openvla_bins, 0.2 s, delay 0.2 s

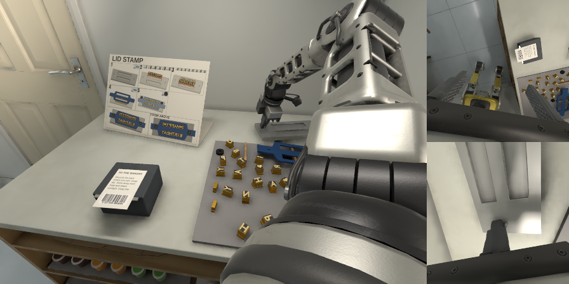R 200 -68 761, -4 61 79, 13 79 -60, 0. L -271 -88 128, 0 82 58, 58 -47 67, 110. Base. Head -55 35. Camera 1277, 0 -82 -58

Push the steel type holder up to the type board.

128 132 123 129 124 123 0 128 128 128 128 128 128 255 128 128 128 128 128
